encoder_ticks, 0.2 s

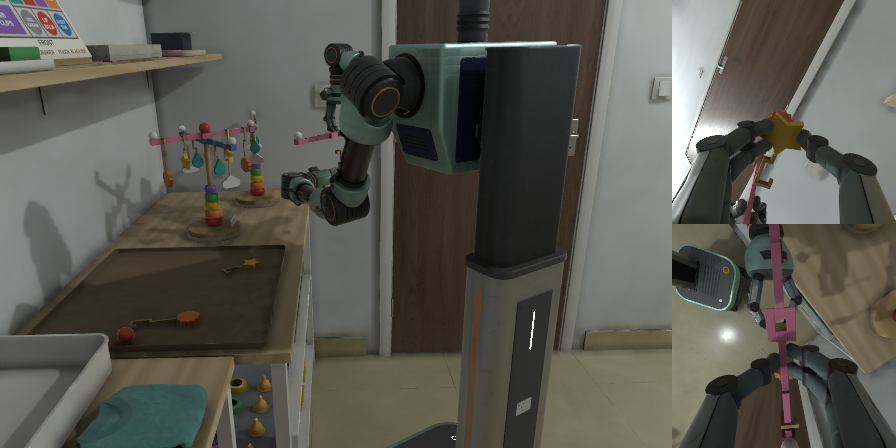R joints 77 -18 35 -3 -112 -5, 668 -42 1120, 0 3 -100, 93 37 1, 2, tips 0 -10 145, 12 9 146, -12 9 146. L joints 25 -6 65 80 -63 -154, 649 -25 981, 42 -91 -7, 82 41 -41, 24, tips 0 21 145, 12 -20 146, -12 -20 146. Torso joints 756. Base. Camera -784 830 1390, 81 -48 -33, -51 -86 -2
2921,1838,2446,2016,776,1995,2,0,-10,145,12,9,146,-12,9,146,2335,1979,2785,2957,1335,299,24,0,21,145,12,-20,146,-12,-20,146,756,0,0,2048

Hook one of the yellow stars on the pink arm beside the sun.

2921,1838,2447,2016,776,1996,0,0,13,133,12,-12,135,-12,-11,136,2373,1938,2727,2980,1329,203,9,0,15,143,12,-15,145,-12,-16,145,756,0,0,2048
